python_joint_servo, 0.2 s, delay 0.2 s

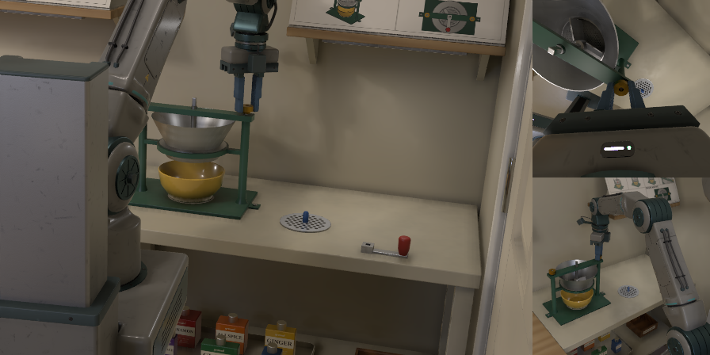R joints 16 36 0 74 0 70 -48, 633 -165 1041, 0 0 -100, 53 -85 0, 25. Torso joints 512. Camera -1149 -337 1468, 95 7 -31, 9 -99 6
arm.servo_j([0.278, 0.631, -0.006, 1.285, 0.007, 1.229, -0.840])
arm.gripper.move(0.025)
torso.move(0.512)

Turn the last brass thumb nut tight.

arm.servo_j([0.157, 0.644, -0.206, 1.276, 0.130, 1.240, 0.011])
arm.gripper.move(0.000)
